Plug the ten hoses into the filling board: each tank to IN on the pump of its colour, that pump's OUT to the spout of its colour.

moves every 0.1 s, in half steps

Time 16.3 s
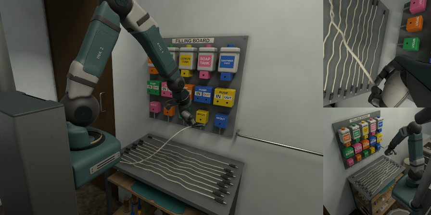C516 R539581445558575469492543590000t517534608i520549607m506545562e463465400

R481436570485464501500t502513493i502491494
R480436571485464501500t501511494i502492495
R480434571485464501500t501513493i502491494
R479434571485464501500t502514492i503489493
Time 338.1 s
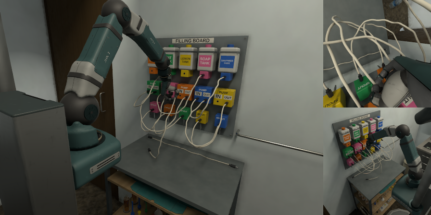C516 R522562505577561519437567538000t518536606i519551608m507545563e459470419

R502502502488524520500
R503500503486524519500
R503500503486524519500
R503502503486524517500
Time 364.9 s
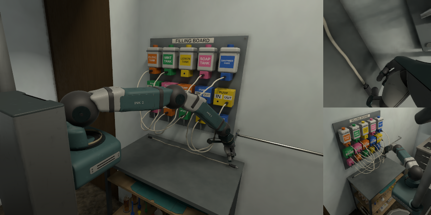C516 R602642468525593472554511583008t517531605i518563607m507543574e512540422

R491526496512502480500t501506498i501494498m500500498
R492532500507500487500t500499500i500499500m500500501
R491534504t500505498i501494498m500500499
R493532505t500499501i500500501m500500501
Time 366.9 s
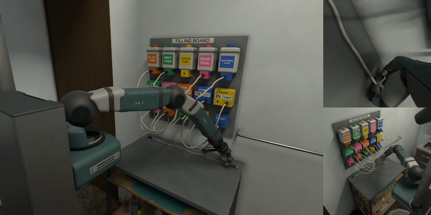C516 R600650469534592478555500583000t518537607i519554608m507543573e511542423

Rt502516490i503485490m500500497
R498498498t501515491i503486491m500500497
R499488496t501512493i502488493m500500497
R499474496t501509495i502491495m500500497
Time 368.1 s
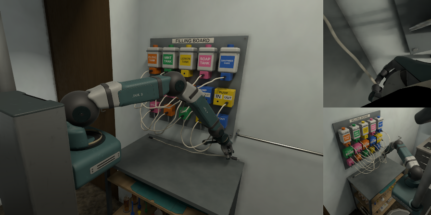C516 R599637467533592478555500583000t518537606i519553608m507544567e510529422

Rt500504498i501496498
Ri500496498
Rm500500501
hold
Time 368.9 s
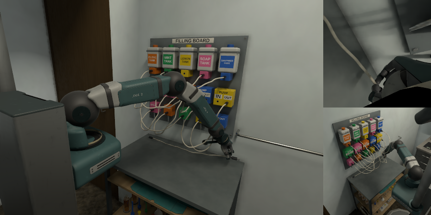C516 R599637467533592478555500583000t518536607i519553608m507544567e511529422

R495498493t500507496m500501498
R475490462498500500500t500508496i501493496
R456482431494500499500m500501498
R445476412492500498500t500506497i501495497
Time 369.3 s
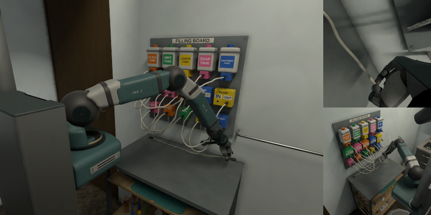C516 R594636460534591476555501583000t518537607i519553608m507545565e510521419

R443476406492502500500t500504498i501496498m500499501
R441478405491502502500m500499503
R441478403491502502500m500499504
R440476401492502500500t500505497
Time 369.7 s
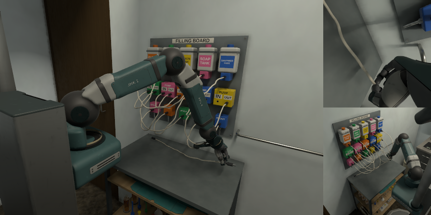C516 R582631441534589471556506583000t518536607i519553608m507544567e507506412

R441474401492504500500t500506497i501495497
R441470403489502502500i501494497
R442460410487500503500t500504498i501496498m499500501
R445442423483494502500
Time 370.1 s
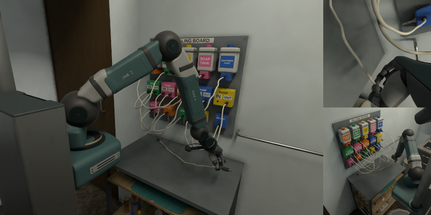C516 R569624422533587464557511581000t518536607i519553608m507544568e502494404

R450424436481486502500i500496498m500500502
R454408455477480501500
R460398469477474503500t500505497
R464392478477472503500t500506497i501495497
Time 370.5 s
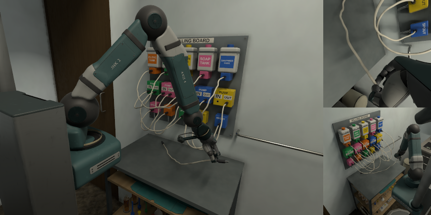C516 R559606413538582457545524586000t518536607i519553608m507544570e488477397

R465390482477472503500t500507497i501494497m500500499
R466392487477470501500t500507496
R469394491477468501500t500508496i501493496
R473398500480466500500m500500499
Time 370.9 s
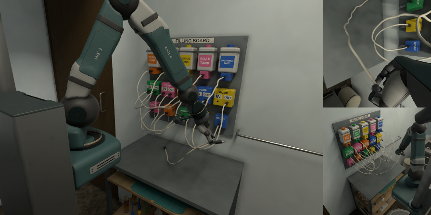C516 R552584410548575454526538589000t518537607i519553608m507544569e467465391

R477404511480466496500t501509495i502492495
R479412520483466494500m500500498
R482416525483466492500t500510495i501491495
R484418527484466490500t500508496i499493496
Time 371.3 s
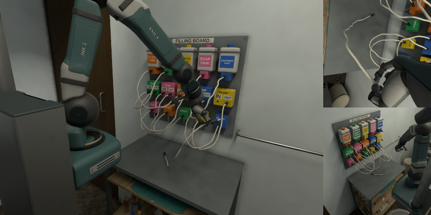C516 R548565414562567459506548587000t519537606i523553608m507544567e451460387

R483420529484466490500t499508496
R487424532483466492500
R492430537485466493500t500509495i500492495
R504446550484464497500i501491495m500501499
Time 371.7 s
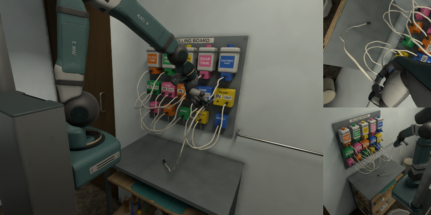C516 R546550420574559467490557582000t518537607i520553608m507544567e441459384

R515464563484464501500t500508496i500493496m500501498
R530486578483466504500m500500497
R540504590482468508500t500509495i500491494m500500497
R546518598481468510500t501511494i502490494m500501498
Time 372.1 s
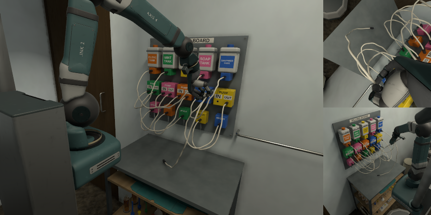C516 R551544436580557481468567567000t519537607i520553608m507544564e450460389

R548526598483470513500t501512493i501488492
R548534598483476515500t500513493
R549540596484480519500
R548550592483486521500t501514492i502487491m500500501
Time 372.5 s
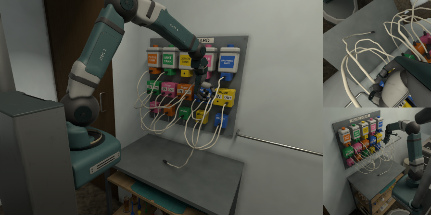C516 R562551456575565487449570550000t518537606i519553608m507545563e469468404

R545552587483490521500
R541548576486492519500t501515491
R532538560488494516500i503486490
R520522533t502516491i503485490m500500499
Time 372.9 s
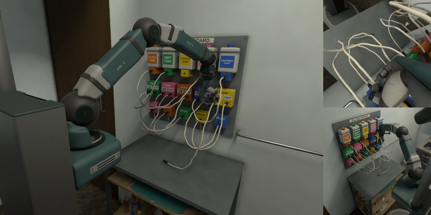C516 R569561471567573484437566540000t518538606i519553608m507545564e486486420

R506506511
Rt501514492i503487492
Rt501510495i502491495m500500499
Rt500507496i501493496
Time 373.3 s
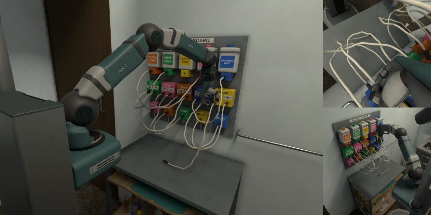C516 R570563473565574484436566539000t518537607i519553608m507545563e487488421

hold
hold
hold
hold
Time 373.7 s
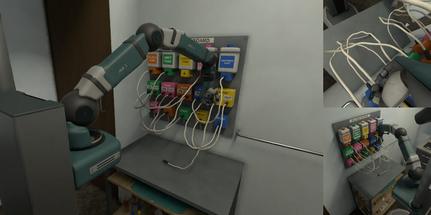C516 R570563473565574484436566539000t518537607i519553608m507545562e487487421

R506500499
R510500500
R510502502
R507500506
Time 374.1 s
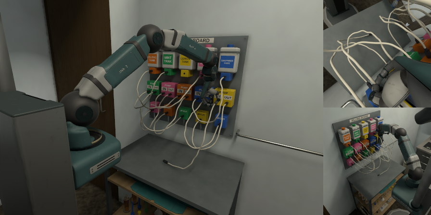C516 R572563474565574484436566539000t518537607i519553608m507545562e488489421

R503500505
R503500507
R506500510
R508500512
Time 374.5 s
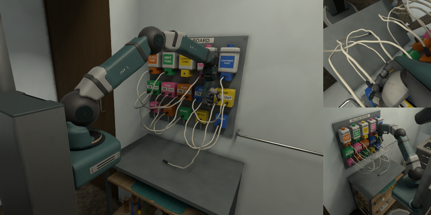C516 R573563475566574484436566539000t518537607i519553608m507545562e489490422

R505500507
R502498502500498500500
Rt501510495i502491495
Rt501511494i502490494
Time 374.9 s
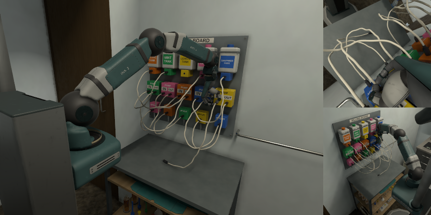C516 R573563476566574484435566538000t518537607i519553608m507545562e490491423

Rt501514492i503488492
R499500504503498495500t501515491i503486491
R498502510506494489500t501516490i503485489
R504500517506494491500t502516490
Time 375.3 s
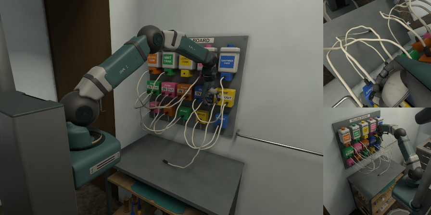C516 R573563477569571488437567539000t518538606i519553608m507545562e488489422

R511500525i503485490
R516502528500498500500
R515504524
R517502524t501516491
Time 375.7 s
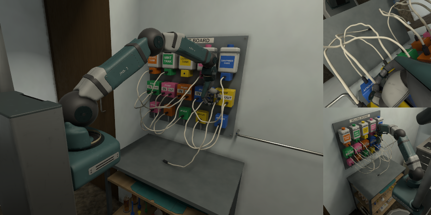C516 R574563479570571489437568538000t519537606i519553607m507545562e489492424

R518506522
R513502525500498498500
R513502527
R513500527
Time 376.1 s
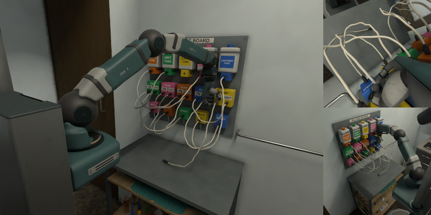C516 R575563479570571489437568538000t519537605i520552607m507545562e490493424

R513498525
R510498519
R506500511
R501500504500502500500
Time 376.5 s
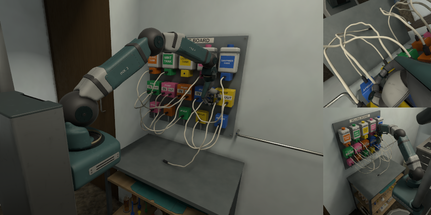C516 R575563479570571490437568538000t519537606i520552607m507545562e489491424

R498500500
R500500500
hold
R502500500
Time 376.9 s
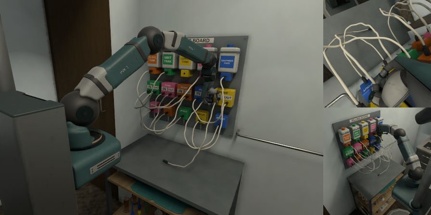C516 R574563479570571489437568538000t518537606i519552608m507545562e488490423

hold
R504500501i503486490
Rt501512493i502491493m500499503
Rt500502498i500502498m500498507
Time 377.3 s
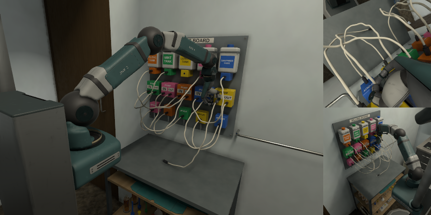C516 R574563479570571489437568538000t518537606i519552608m507545563e489490423

Rt499495501i499509500m499499510
Rt500493502i499510500m500500505
R500500502t500493502i499508501m500500502
R498500502t500497500i500503500m500500502
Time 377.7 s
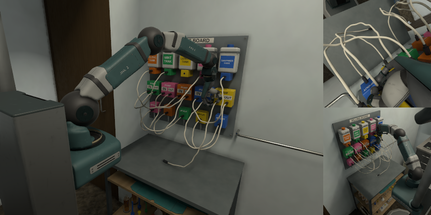C516 R574563479570571489437568538008t518531607i518563608m507543571e489490423

Rt500500499m500500503
R496498499i500499500
R483486494
R466468487
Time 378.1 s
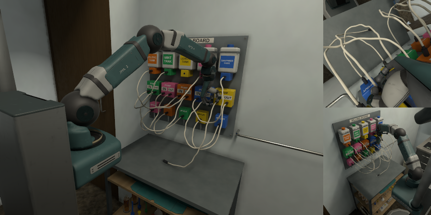C516 R573562479570571489437568538007t518531606i518562608m507543574e488489422

R455448464502506500500
R453434443502516500500
R458428430503524503500
R463430425505528503500
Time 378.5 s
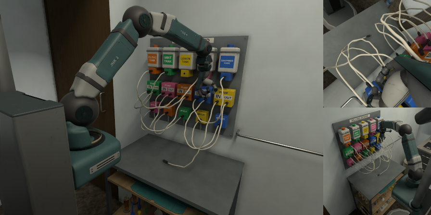C516 R563548466568571483442566547007t518531606i518562608m507544574e478476413

R463436425505534503500
R458444428507538504500
R454460439507538504500
R453476451507538506500
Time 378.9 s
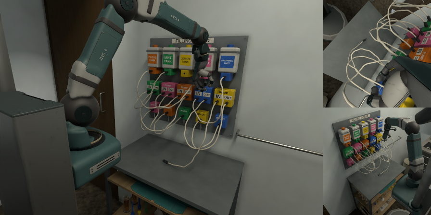C516 R554538452560574470456562564007t518531606i518562608m507544574e467467403

R453488461509538506500
R452494467509538506500
R450494467509538504500
R450494467509538504500
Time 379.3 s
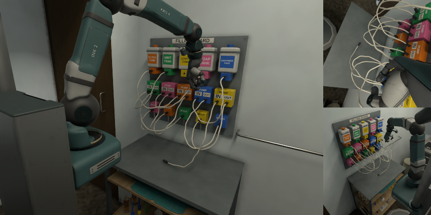C516 R544537445550578461471557577007t518531606i518562608m507544574e457463396

R451496469509538506500
R451496469509538506500
R451496469509538506500
R451496469509538504500
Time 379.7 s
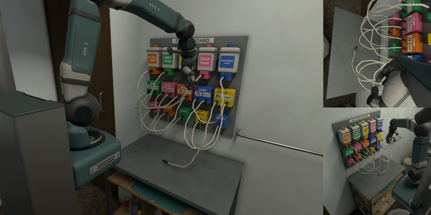C516 R532536438534582455495550587007t518531606i518562608m507544574e448460390

R453498471509538504500
R456504474509536504500
R460516479511536504500
R462530486511538504500
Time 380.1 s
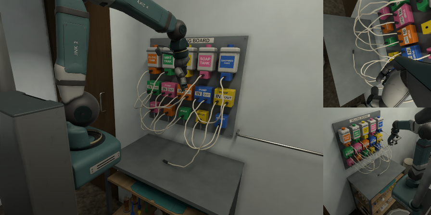C516 R523537433521586454514544589007t518531606i518562608m507544574e440459384

R464546496513538505500
R468560505514536503500
R471570510516534503500
R471574512516534503500
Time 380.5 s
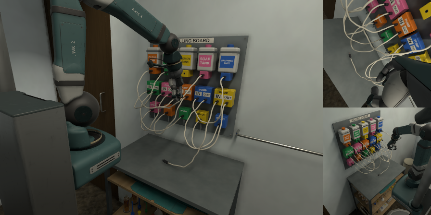C516 R515551434506592460539535585007t518531606i518562608m507544574e437459382

R471576512516536503500
R471576512518536504500
R470576514518534504500
R468576514518534504500
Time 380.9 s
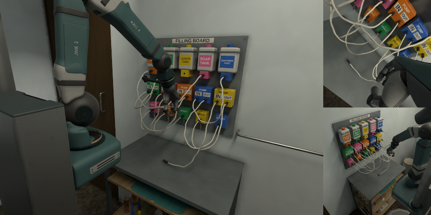C516 R509567436494596471559527576007t518531606i518562608m507544574e439459384

R471576512517534506500
R471578512514534509500
R471580512511534515500
R472582514509534516500
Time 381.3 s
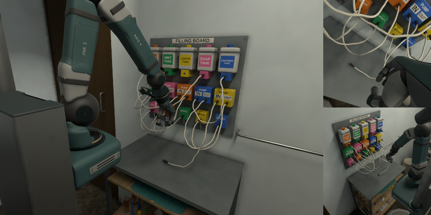C516 R503584439481597483575525561007t518531606i518562608m507544574e446460389

R478590518512534513500
R485598521515532507500
R497604524516528501500
R507606526519524498500
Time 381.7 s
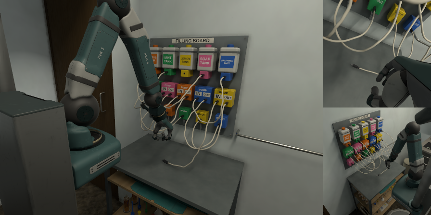C516 R500604444474597498585524546007t518531606i518562608m507544574e461465403

R514608528522520492500
R518606529523518489500
R523604534526514485500
R528598543526510485500
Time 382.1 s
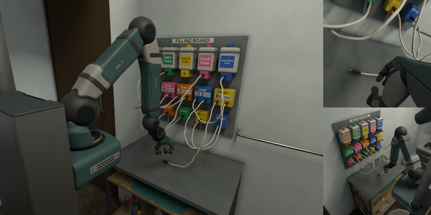C516 R505626452482597517592510538007t518531606i518562608m507544574e481483421

R535590555521504486500
R541578564515498489500
R542564562508496491500
R537548555505496495500
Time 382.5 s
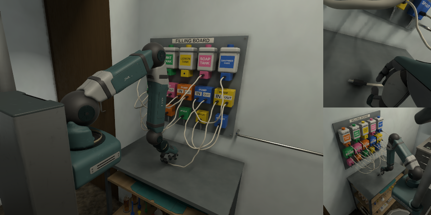C516 R513642464488596525592501539007t518531606i518562608m507544574e491503433

R521526533
R510508512
hold
hold
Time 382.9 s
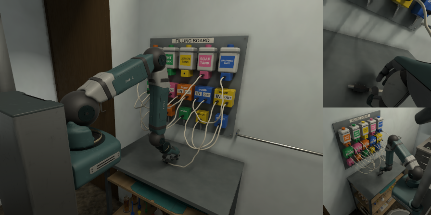C516 R515644467489596526592500540007t518531606i518562608m507544574e492507435

hold
hold
R495514503500498500500t499497500i499504500
R491530504
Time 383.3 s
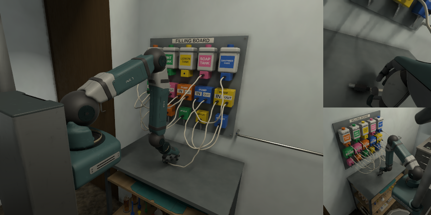C516 R514646467489596526591500541009t518530606i518564608m507544574e492507436

R493536505500498500500
R495528505500498500500i500501500
Rt500499500
R498504500
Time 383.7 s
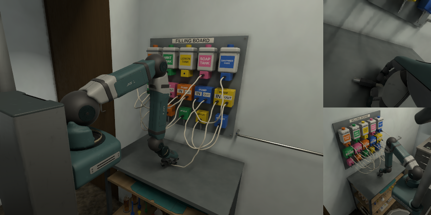C516 R513651468488596526591500541012t517528606i517566608m507544574e493513438

hold
hold
Rt500505500i500495500
hold
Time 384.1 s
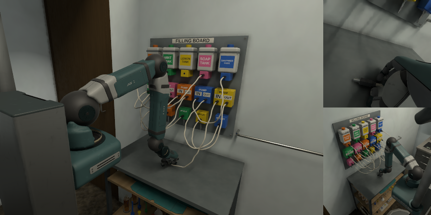C516 R513651468488596526591500541009t517530606i518564608m507544574e493513438

Ri501495500
Ri501495500
Ri501495500
Rt500502500i500495500
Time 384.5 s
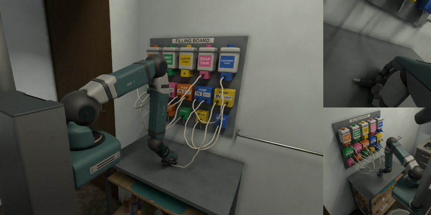C516 R513651468488596526591500541002t517533606i519558608m507544574e493513438

Rt500503500i500495500
Rt500503500i500495500
Rt501499500i501495499
Ri501494499
